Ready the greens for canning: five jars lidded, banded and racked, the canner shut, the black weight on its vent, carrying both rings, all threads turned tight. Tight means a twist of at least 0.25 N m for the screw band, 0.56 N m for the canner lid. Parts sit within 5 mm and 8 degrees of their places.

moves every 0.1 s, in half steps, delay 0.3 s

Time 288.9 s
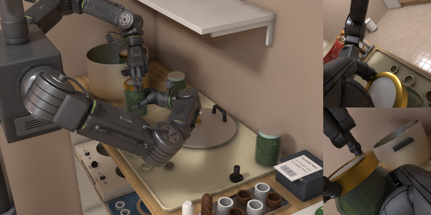C529 R471674574404527488487499599078t514492604i517588605m503578606r489578602l477577591e493660485 L472657574500600498476502597068t516498605i519418605m504419605r492464547l482465543e406602636

Rt500497499i500502499m500501500r500502500l500503499
R496498496500502500500t500496498i500503498m500502500r500503500l500503499 Lt502462493i497524500
Rt500490496i501512494m500513498r500510499l500508496
Rt498489495i501512492m500520493r500517495l500512493 Lt504462494
R506496499500500500500t499492497i501511492m500516494r500515495l500515491
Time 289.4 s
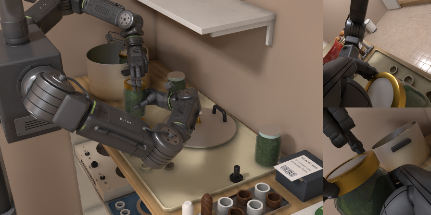C529 R471674573404527491490499600081t514490602i517590604m503582606r489581602l477579590e493660484 L472657574500600498478502597067t508498604i521419605m507418605r492464547l482465543e406602636

R528490501500496500500t499498499i501505494m500507496 Lt505462494
R556482501500502500500i500499500m500500499l499508494e514474520
R581476498500516500500i500497503e518470500 Lt507461494
R581480475500536498500 L495488509500498500500
R557492442498554498500i500498502 L491478525502492500500
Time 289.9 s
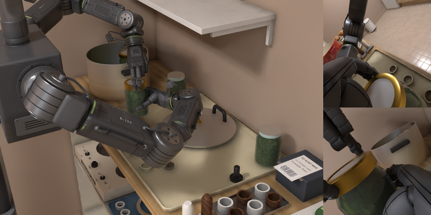C529 R474673574404526490489499599081t512480599i518602596m503600600r489599597l477594582e493659485 L472657574500600499478501597068t509499604i521419605m506418605r492464547l482465543e407602636

R527506411498568496500 L482464550502482500500
R503516392496574496500 L473450575502472500500
R492518384496576496500 L466438603500462500500e403494517
R485520385496576496500 L459430628500454500500e392498513
R483520387496576496500 L457426644500448500500e386504509
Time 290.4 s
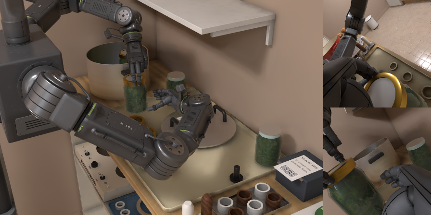C529 R486673564407529524525501597081t513481599i518598599m503599600r489599597l477594581e494659461 L470653582500600499470501595068t512499604i521419605m506418605r492464547l482465543e400602638

R483522391497576494500 L454428654502442500500t505461493m499519497e391510503
R484518397498570496500 L453434656502440502500e402516498
R485514408500562496500 L451442655502438502500e414516494
R488508428502546498500 L449454655502438502500e424522493
R495504455500530498500 L447464657502438500500e436526492
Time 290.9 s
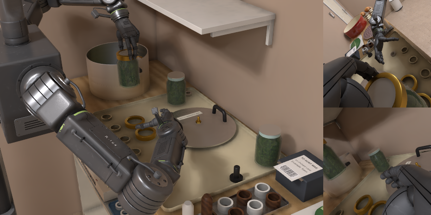C529 R484678543434534567571501570081t512481599i518598599m503599600r489599597l477594581e484649425 L462640610501600499438501579068t513499604i520419605m505419605r492464547l482465543e377603640

L447478655502440500500e447524492
L452492649502444500500e461520493
L460504632502452502500e474514495
L471514611502460502500e490510499
L483514578502472500500t501460493e498504500
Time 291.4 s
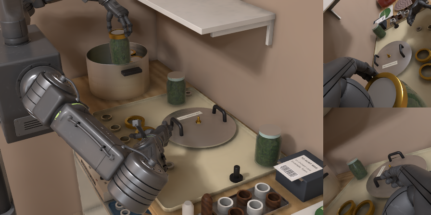C529 R483679535450534580585500553081t512481599i518598599m503599600r489599597l477594581e483637418 L453634641500600499412501547068t514499604i520419605m505419605r492464547l482465543e363608638

L491508543502482500500
L496500518
hold
hold
hold
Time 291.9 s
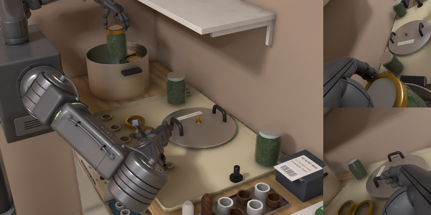C529 R483679535450535579585500553081t512481599i518598599m503599600r489599597l477594581e483637418 L449637658500600499404500529068t513499604i520419605m505419605r492464547l482465543e361610638

hold
hold
L501492494
L501492492
hold
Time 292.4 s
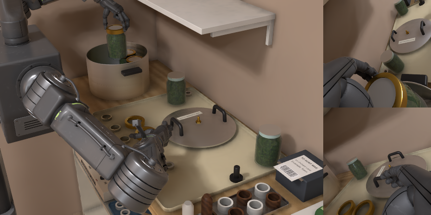C529 R483679535450534579585500553081t512481599i518598599m503599600r489599597l477594581e483637418 L449637658500600500404500528068t513499604i520419605m505419605r492464547l482465543e361610638

L499492494
hold
hold
hold
L499512488
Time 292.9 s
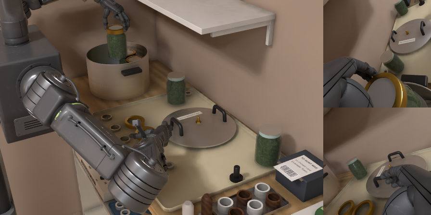C529 R483679535450534579585500553081t512481599i518598599m503599600r489599597l477594581e483637418 L449637657500600500404500528068t513499604i520419605m505419605r492464547l482465543e361609638

L500530480
L500552480
L498566486
L497578494500496500500
L496588496500492498500
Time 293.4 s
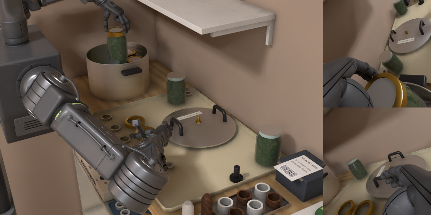C529 R483679535450534579585500553081t512481599i518598599m503599600r489599597l477594581e483637418 L450642656500600500404500529068t513499604i520419605m505419605r492464547l482465543e360611638

L498588496500480498500
L498584496500470500500
L498574496500464500500
L498566496500466500500
L498558496502474498500
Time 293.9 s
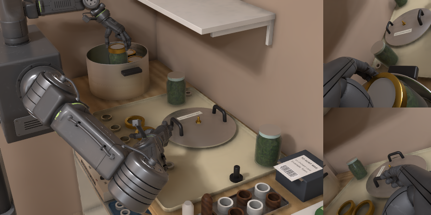C529 R483679535450535579585500553081t512481599i518598599m503599600r489599597l477594581e483637418 L450660655500600500402500520068t513499604i520419605m505419605r492464547l482465543e357615637

L498552496502482498500
L496544496
L498534496500496500500
L498518496
hold
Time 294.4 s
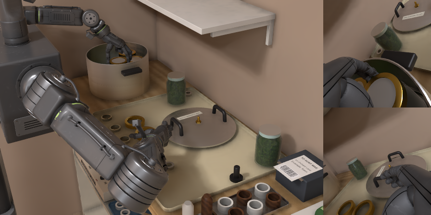C529 R483679535450535579585500553081t512481599i518598599m503599600r489599597l477594581e483637418 L450673655500600500400500502068t513499604i520419605m505419605r492464547l482465543e356617637

hold
hold
hold
L498496498500504500500t500479499i499512501m501509499
L498496498500508500500t501500500i500501500m500501500
Lt500501500i500499500m500499500
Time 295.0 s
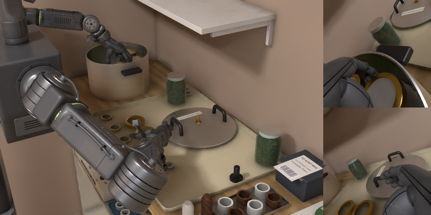C529 R483679535450534579585500553081t512481599i518598599m503599600r489599597l477594581e483637418 L450676655500600500400500502068t513499604i520419605m505419605r492464547l482465543e357617637

L498492496t500501500i500499500m500499500
L498474496500498500500t500501500i500498500m500498500
L499454494500494500500t500502500i500498500m500497500
L504432480t500507499i500495499m500494500r500501503l500500502
L511422459500496500500t500506500i500497500m500496500l500501503
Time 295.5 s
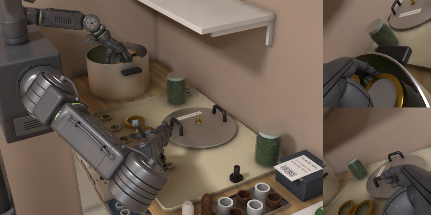C529 R483679535450534579585500553081t513481599i518598599m503599600r489599597l477594581e483637418 L449675655500600500400500505073t513502604i520417605m505417605r492464547l482465543e357617637

L519434428t500503500i500499500m500499500r500502506l500502505
L526454402i500502501m500502500r500501503
L532484385l500500503
L534510379r500500502l501500501e529488508
L534534379500500500500m500501500l501500501e541486511
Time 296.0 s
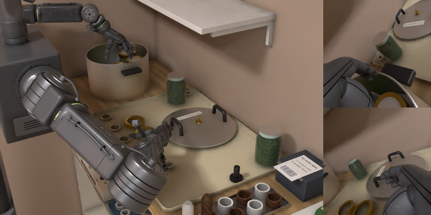C529 R483679535450534579585500553081t512481599i518598599m503599600r489599597l477594581e483637418 L452663646500600500400500502081t513508604i520413605m505413605r492466552l482467547e356616637

L532550381l501500501e551484514
L532562387r500500502l500500501e560486517
L529568391l500500501e573488517
L529574395
L528578397
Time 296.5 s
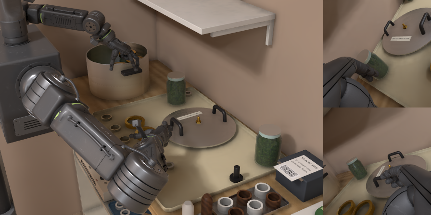C529 R483679534450534579585500553081t512481599i518598599m503599600r489599597l477594581e483637419 L459669622499600501400499502081t513508604i520414606m505414605r492466554l482467549e364613639

L528580401
L525580404
L522572414
L519562428
L512540451
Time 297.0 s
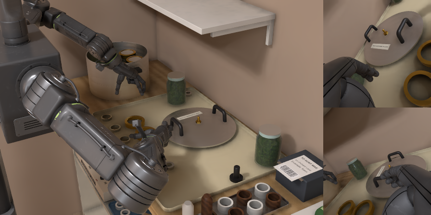C529 R483679534450534579585500553081t512481599i518598599m503599600r489599597l477594581e483637418 L465685602499600500400499502081t513508604i520414606m505414605r492466555l482467550e383615641

hold
L501506490
hold
hold
hold
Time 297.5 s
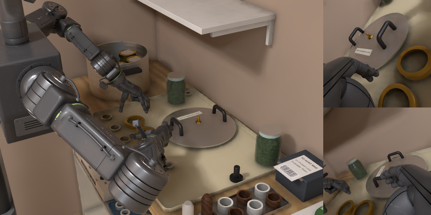C529 R483679534450534579585500553081t512481599i518598599m503599600r489599597l477594581e483637418 L468694592500600500400500502081t513508604i520414606m505414605r492466555l482467550e393620640

hold
hold
L496500504
hold
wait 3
L500514500t500502499i500498499m500497500e508504499
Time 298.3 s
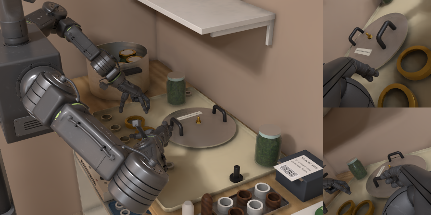C529 R483679534450534579585500553081t512481599i518598599m503599600r489599597l477594581e483637418 L468694593500600500400500502081t513508604i520414606m505414605r492466555l482467550e393620640

L502530500500498498500i500497499e514510498
L502546500
L502550500t500501500
L498548500500500500500
L498540498
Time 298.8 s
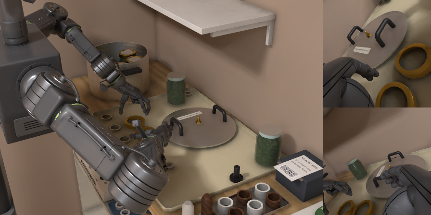C529 R483679534450534579585500553081t512481599i518598599m503599600r489599597l477594581e483637418 L468697593500600500400500501081t513509603i520413605m505412605r492466555l482467550e394622640

L498526498
hold
L498504500
hold
hold
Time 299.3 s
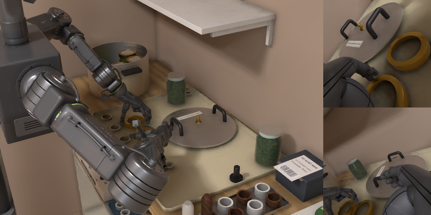C529 R483679534450534579585500553081t513481599i518598599m503599600r489599597l477594581e483637418 L468705593500600500400500501081t513510603i520412605m505412605r492466555l482467550e396626639

Lt500493501i500503501m500503500
Lt500491501i500505501m500505500
Lm500505500
Lt500495500i500504500m500505500
Lt499500500i500498500m500505500
Lm500501500
Lt500484501i499507501m500506500r500500499
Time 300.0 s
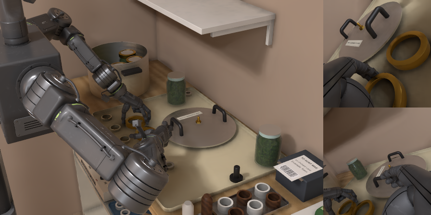C529 R483679534450534579585500553081t512481599i518598599m503599600r489599597l477594581e483637418 L468705593500600500400500501073t513502604i520416606m505416605r492466555l482467550e396626639

Lt502467498i499516502m500513500r500500498l500500498
L498494500t503457493i499521501m500520498
L500480502500494500500r500500498l501500498
L505462507500486500500r500500498l501499498
L514446518500468500500t503460493r500500498
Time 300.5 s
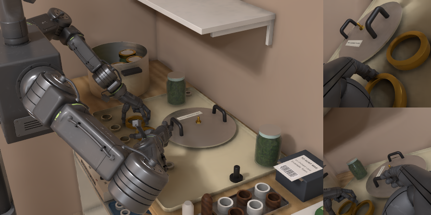C529 R483679534450534579585500553081t512481599i518598599m503599600r489599597l477594581e483637418 L468705593500600500400500501070t512501605i520417606m505419605r492466554l482467549e396626639

L525436529500452500500m500520498r500500498l500500498
L533426542500436500500e522470499
L540416553500428500500r500500498l500500498
L543404562500428500500
L546398568500432500500r500500498l500499498
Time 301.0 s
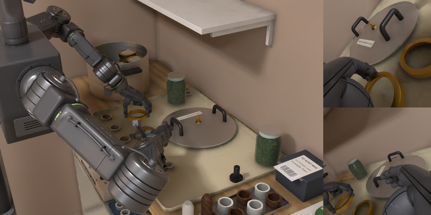C529 R483679534450534579585500553081t512481599i518598599m503599600r489599597l477594581e483637418 L471697596500600500401500483068t513498605i521418606m505418605r492466551l482467546e397623640

L551402577500436500500e535448490
L561414584502438500500e550434484
L572434589502440500500r499499499l500499499e563420475
L584450593502444500500e576432467
L592462591502450498500e583454462
